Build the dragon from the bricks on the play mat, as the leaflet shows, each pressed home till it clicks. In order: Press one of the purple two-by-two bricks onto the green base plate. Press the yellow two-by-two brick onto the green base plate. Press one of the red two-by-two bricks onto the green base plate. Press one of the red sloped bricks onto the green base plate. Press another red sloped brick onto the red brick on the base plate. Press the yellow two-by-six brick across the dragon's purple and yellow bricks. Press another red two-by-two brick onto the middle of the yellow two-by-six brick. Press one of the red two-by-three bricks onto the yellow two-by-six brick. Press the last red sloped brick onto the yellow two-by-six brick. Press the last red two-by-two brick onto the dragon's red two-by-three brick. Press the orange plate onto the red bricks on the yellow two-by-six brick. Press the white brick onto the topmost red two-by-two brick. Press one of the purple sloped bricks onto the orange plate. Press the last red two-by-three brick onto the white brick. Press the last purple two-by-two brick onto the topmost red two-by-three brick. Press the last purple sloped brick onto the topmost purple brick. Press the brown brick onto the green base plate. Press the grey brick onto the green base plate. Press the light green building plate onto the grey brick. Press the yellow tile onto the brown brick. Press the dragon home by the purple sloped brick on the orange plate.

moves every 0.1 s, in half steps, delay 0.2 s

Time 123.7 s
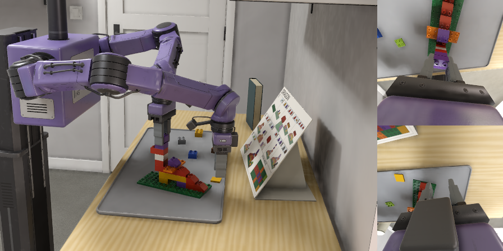C518 R530638561500600500500500400042e458559526 L486627595501600499457500410031e486554677

L500504502502500502511
hold
L500500502
hold
hold
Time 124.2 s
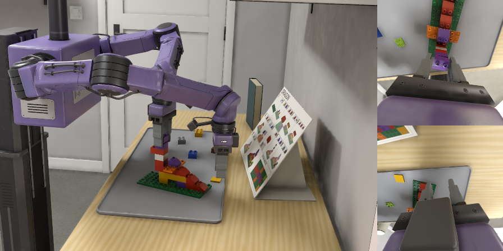C518 R530638561500600500501500400042e458559526 L486628595500600500457500410042e486554677

L500498500
L500496500
L500486500
L500474500
L502460498
L506454496
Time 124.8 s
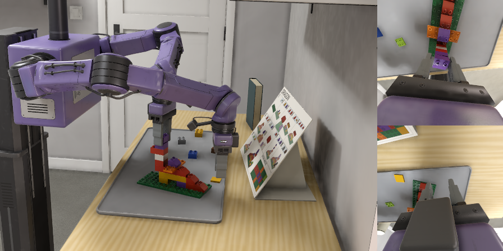C518 R530638561500600500500500400042e458559526 L486627595500600500457500410042e486554677

L508460495
L508472495
L506486496
L504494498
hold
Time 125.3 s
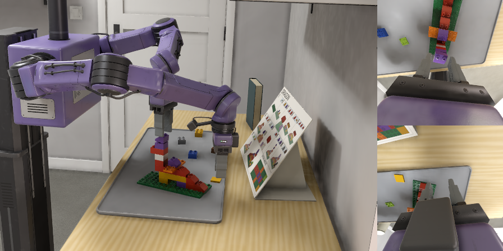C518 R530638561500600500501500400042e458559526 L487619594500600500457500410042e485550677

L500500500500500500460
L500500500500500500460
L500500500500500500475
hold
hold
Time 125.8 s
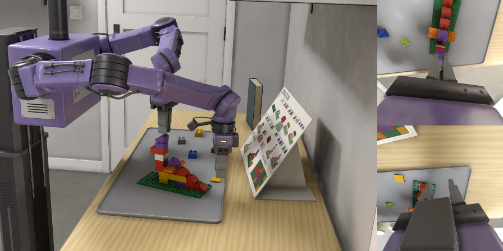C518 R530638561500600500501500400042e458559526 L488618594500600500457500410000e484550677

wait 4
L500506500
L500510500
L500516500
L500518500
L498520500
L498526502
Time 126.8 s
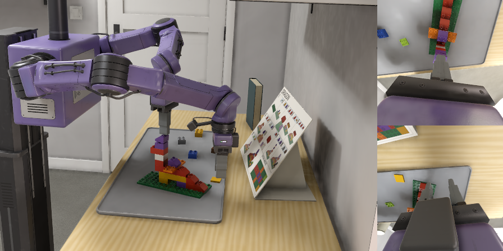C518 R530638561500600500501500400042e458559526 L488620594500600500457500410000e485550677

L498542502
L498558500
L498560502
L502552500
hold
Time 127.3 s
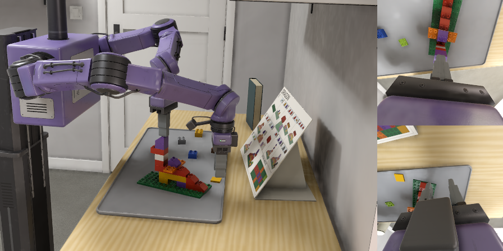C518 R530638561500600500501500400042e458559526 L488621594501600500457500410000e485551676

hold
hold
R506506496 L508504497500500502510
L508504497500500502505
hold
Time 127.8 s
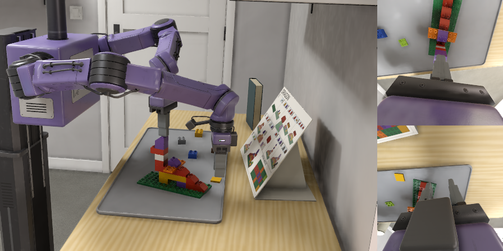C518 R530638561500600500501500400042e458559526 L487621594501600499457500410000e485551677

L504506498500500500500
hold
hold
L498510500
L496512502502500502500
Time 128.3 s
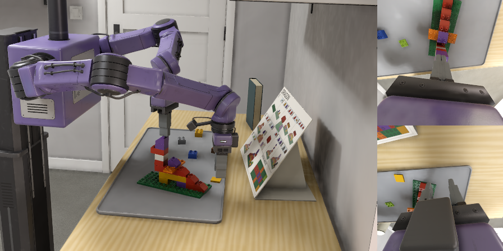C518 R530638561500600500500500400042e458559526 L488620594501600499457500410000e485551677

L496508502
L496500500
L498492500
L500484498500500500540
L500482500500500500540
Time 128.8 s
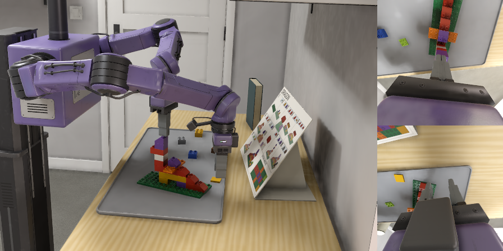C518 R530638561500600500501500400042e458559526 L488621594500600500457500410000e485551676

L500484500500500500531
R500500500 L498490502
hold
L500498500
hold
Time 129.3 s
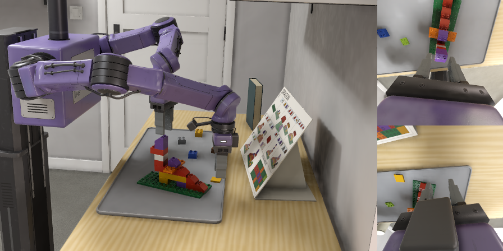C518 R530638561500600500500500400042e458559526 L488618594500600500457500410042e484549677

hold
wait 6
L509494515498500498500
L519490534498500496500
L537484559496500494500
L552484580496500494500
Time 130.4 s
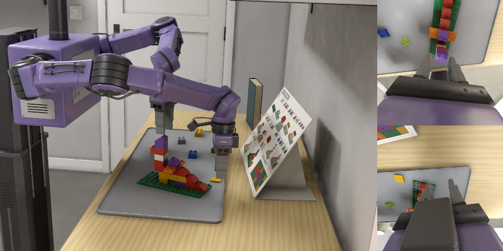C518 R530638561500600500501500400042e458559526 L488617594500600500457500410042e484549677

L562490599497500492500
L569498610497500492500
L571508616497502492500
L573516618497502492500
L573524616497502492500
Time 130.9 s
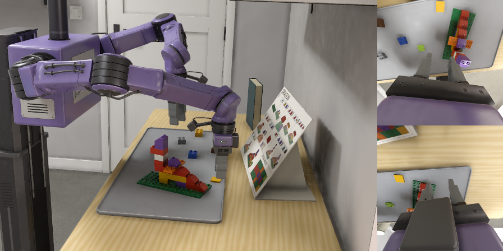C518 R530638561500600500501500400042e458559526 L498615610506600497457500410042e483547694

L571532616497500492500
L571538614497500492500
L569544612497500492500
L569552610497500490500
L568560608497500490500
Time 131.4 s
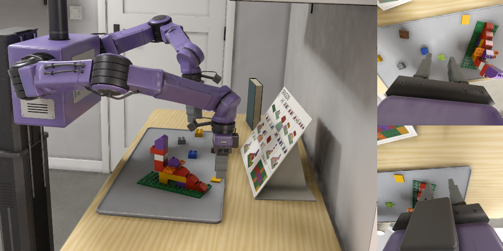C518 R530638561500600500501500400042e458559526 L514621636512599494456499410042e478551715

L564570603497500490500
L561578595497500492500
L551588584497502492500
L545592570497500490500
L530588549497502490500
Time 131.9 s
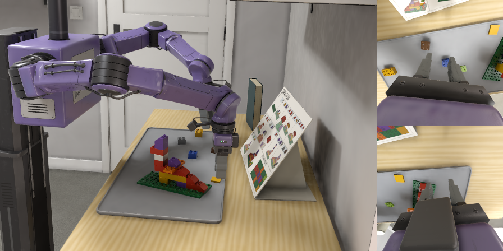C518 R530638561500600500501500400042e458559526 L527632656517598491456500410042e472558728

L522578532497500490500
L511562515497500492500
L505544508496500494500
L502526502
hold
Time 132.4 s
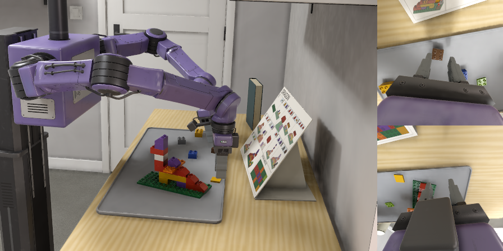C518 R530638561500600500501500400042e458559526 L533650666524596489456500410042e470566732

hold
hold
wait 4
L506508502500496500500
L510520503500492500500
L512530503500492500500
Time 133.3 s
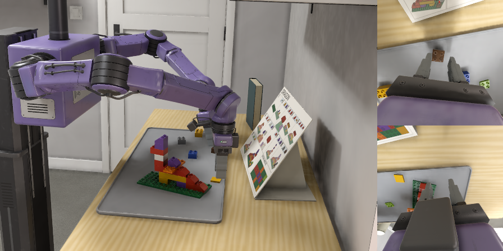C518 R530638561500600500501500400042e458559526 L534653666525596488455500410042e470568732

L510532503500494500500
L506526502
L502520502500498500500
L500512500
L500506500500500500460
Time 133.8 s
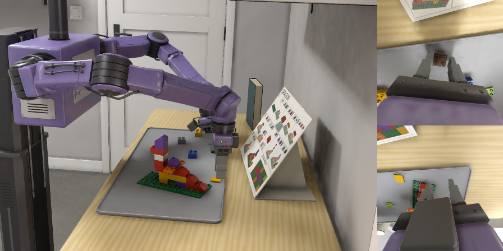C518 R530638561500600500501500400042e458559526 L535658667525596489459500409042e472570730

L500502500500500500460
L500498500500500500466
hold
L498496500
L494482500
L486464499
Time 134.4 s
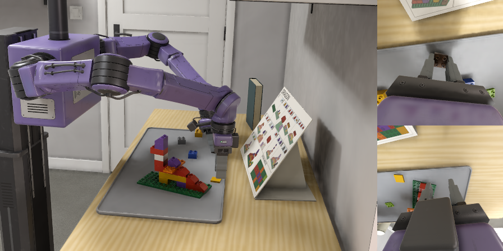C518 R530638561500600500501500400042e458559526 L536659667525596489460500409031e472570730

L461450487
L434446473
L409454453500502500500
L395464435
L388476421e507492493
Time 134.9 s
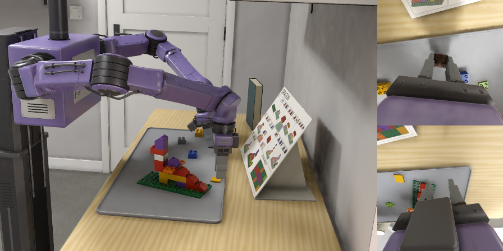C518 R530638561500600500501500400042e458559526 L531652665526596489460500409031e470567732

L389484413
L391492407
L395496403
L400500398500502500500
L404502394
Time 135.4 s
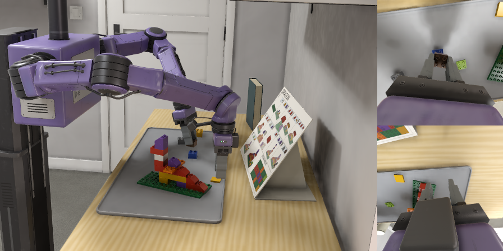C518 R530638561500600500501500400042e458559526 L509647650525596489459500409031e471565730

L408508390
L413510389
L421516389
L430520392
L447526406498502500500
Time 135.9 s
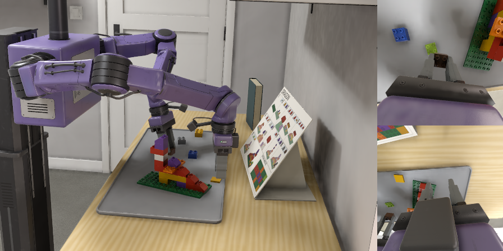C518 R530638561500600500501500400042e458559526 L489648628526596489458501409031e482565712

L462530421
L478530444
L491526465
L497518484
hold
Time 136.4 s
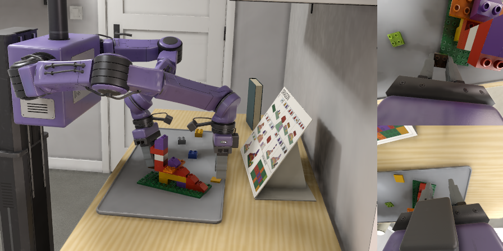C518 R530638561500600500501500400042e458559526 L479653609525596489458500409031e488570690

hold
L500500500
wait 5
L500502500
L500506498
L500508498
L500508500
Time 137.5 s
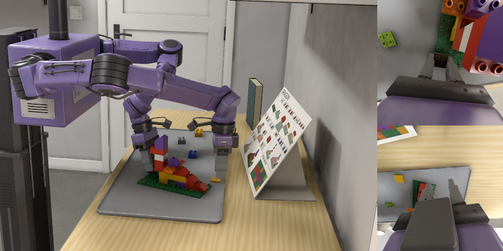C518 R530638561500600500501500400042e458559526 L479655607525596488458500409031e488571688

L502506500
L502506502
L502510500
L500518500
L502524500
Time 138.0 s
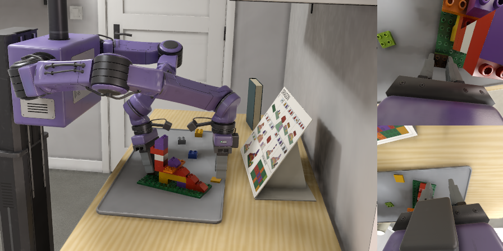C518 R530638561500600500501500400042e458559526 L479657607525596488457500409031e488572688

L502528498
hold
L502526500502502502500
hold
hold
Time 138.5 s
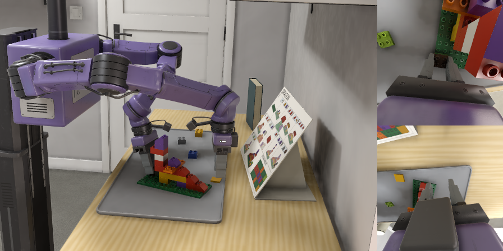C518 R530638561500600500501500400042e458559526 L479658607526596488458500409031e488573687

L502524500
hold
L502520500
L500512500
L500508500
L498506500
L498504500502500502511
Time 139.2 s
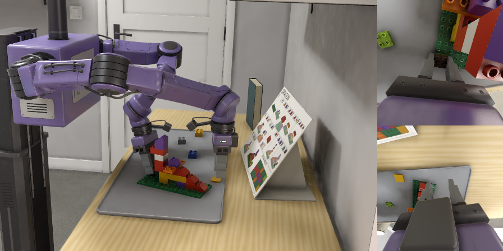C518 R530638561500600500501500400042e458559526 L479658607526596488457500410031e488573687

hold
hold
hold
L500500500
hold
L500488502
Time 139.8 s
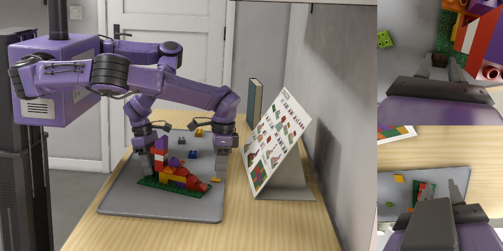C518 R530638561500600500500500400042e458559526 L479658607525596488457500410041e488573687

L502470502
L505452518500498500500
L512440545500494500500
L522442580500488502500
L531452609500482502500
L536466629502478504500
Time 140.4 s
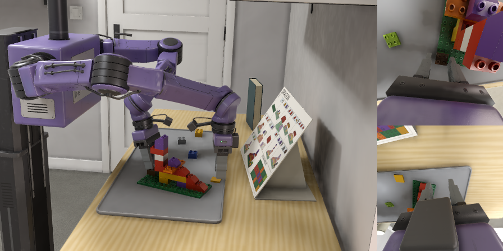C518 R530638560500600500501500400042e458559526 L479652610525596489458500409042e488569691

L537478637502476502500
L537488641502476504500
L537494641502476502500e421504638
L537498643502476504500e409506629
L539502644502476504500e400510618
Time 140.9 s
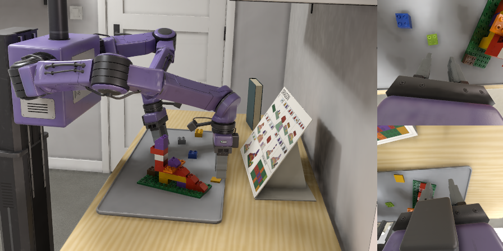C518 R530638561500600500501500400042e458559526 L486645631525596492470500405042e480563717

L539504644502476504500e391516610
L537510643502476502500
L537514639502476502500
L536520633502476502500
L533524619502476504500
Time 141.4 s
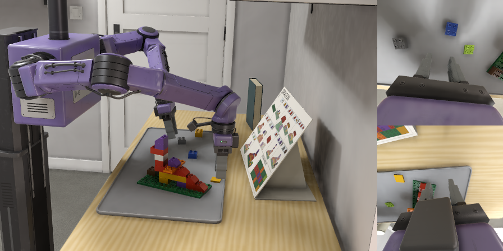C518 R530638561500600500501500400042e458559526 L493644660523597496486499401042e459566742

L526530602502476504500
L518532576502478502500
L512532549502482502500
L506524527502486500500
hold
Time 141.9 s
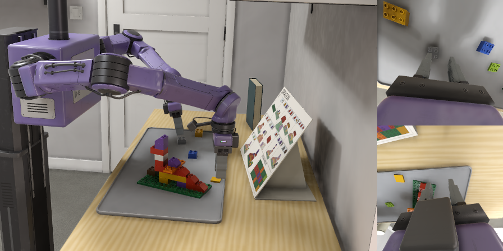C518 R530638561500600500501500400042e458559526 L500649686521598500504499400042e442571752

hold
hold
L500502500
hold
hold
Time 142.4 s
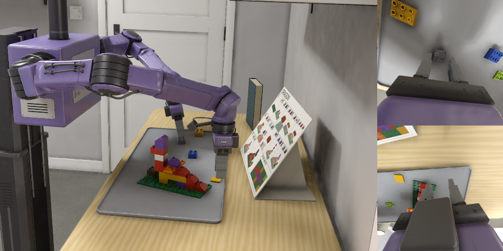C518 R530638561500600500501500400042e458559526 L501652689521598502510500400042e442572752

L502510502500500502500
L502520504
L504530504
L502532502
L502528500
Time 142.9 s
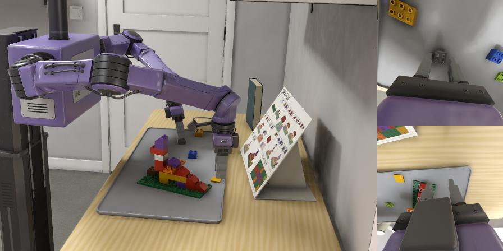C518 R530638561500600500501500400042e458559526 L501654690521598502510500400042e443572752

L500522500
hold
L500506500500500500460
L500502500500500500460
L500498500500500500469
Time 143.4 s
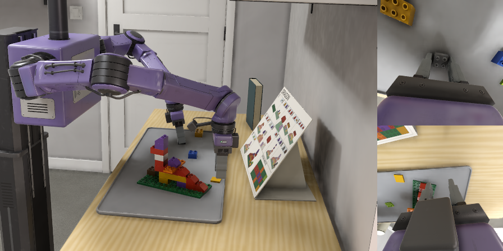C518 R530638561500600500501500400042e458559526 L502659690520598502510500400042e445572751

hold
L498496498
L497486490
L494472477
L482460450500494500500
L468458423500488500500
